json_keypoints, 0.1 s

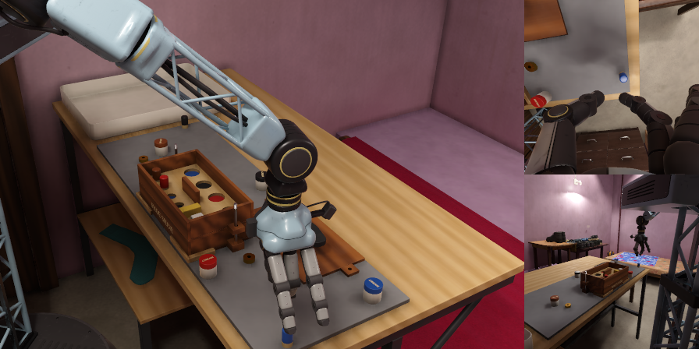R 759 -159 146, -1 1 -100, 52 -85 -1, 24, tips 0 -25 176, 30 124 157, 0 23 178, -30 124 157. Camera 889 -1025 891, -16 85 -51, 98 20 2
{"arm": {"points": [759.9, -159.8, 266.4, 747.2, -139.8, 146.6, 770.2, -177.8, 146.1], "thumb": [0.0, -24.7, 175.5], "index": [30.3, 124.4, 157.1], "middle": [0.0, 23.0, 178.0], "ring": [-30.3, 124.2, 157.0]}}

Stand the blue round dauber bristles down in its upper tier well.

{"arm": {"points": [777.5, -177.3, 243.1, 765.7, -158.1, 123.2, 789.1, -196.0, 123.1], "thumb": [0.0, -23.9, 175.4], "index": [30.3, 123.9, 156.8], "middle": [0.0, 22.5, 177.9]}}
